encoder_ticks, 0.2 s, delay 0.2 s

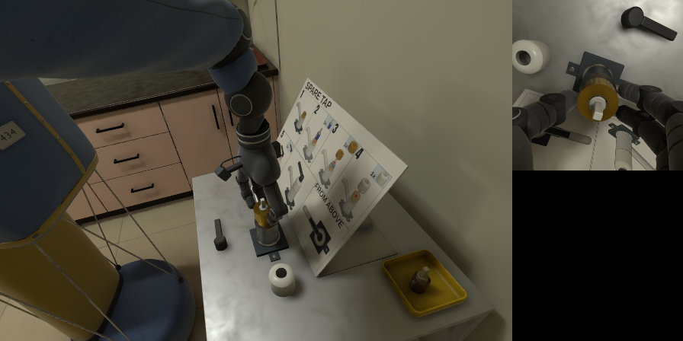R joints 120 33 -122 110 -69 19 44, 727 -171 117, -1 -1 -100, -50 87 0, 46, tips 0 -35 177, 15 33 178, -15 33 178. Torso joints 636. Base. Camera 768 -581 561, -8 77 -63, 99 1 -12
3418,2421,664,3301,1267,2264,2547,46,0,-35,177,15,33,178,-15,33,178,636,0,0,2048

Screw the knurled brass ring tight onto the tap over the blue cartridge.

3437,2411,634,3305,1293,2271,2054,46,0,-35,177,15,33,178,-15,33,178,636,0,0,2048
